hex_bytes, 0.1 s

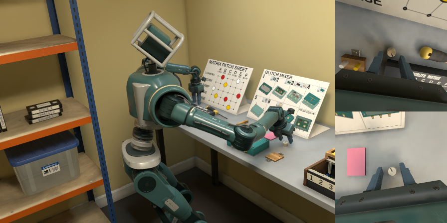R 508 795 1508, 37 85 37, 69 1 -73, 42. L 120 783 2112, -1 100 0, 54 0 -84, 40. Base. Camera 828, -3 37 93, 100 9 0

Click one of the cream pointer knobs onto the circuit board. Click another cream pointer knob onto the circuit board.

7E87FE82A8008008009D780180185F800800800A23800800800
